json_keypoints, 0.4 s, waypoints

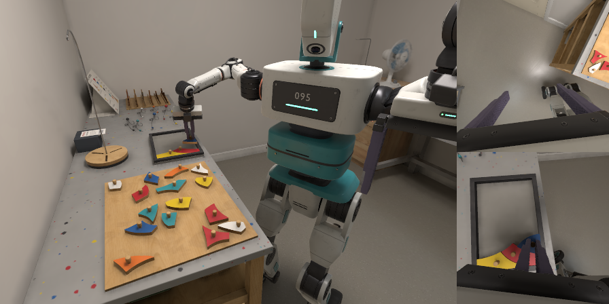R 92 -569 79, -21 -21 -95, -70 72 0, 12. L 409 318 311, 0 0 -100, 0 -100 0, 128. Base. Camera 850 295 573, -69 -57 -46, -63 78 -2
{"right": {"points": [117.9, -544.1, 193.6, 103.7, -580.7, 79.1, 81.1, -557.3, 79.0]}, "left": {"points": [408.6, 317.6, 430.5, 408.8, 243.6, 310.6, 408.6, 391.6, 310.5]}, "base": [0.0, 0.0, 0.000]}

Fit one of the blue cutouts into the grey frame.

{"right": {"points": [119.1, -542.6, 188.3, 101.0, -574.9, 73.7, 86.8, -560.3, 73.6]}, "left": {"points": [408.8, 317.4, 430.6, 409.0, 243.3, 310.6, 408.8, 391.3, 310.6]}}
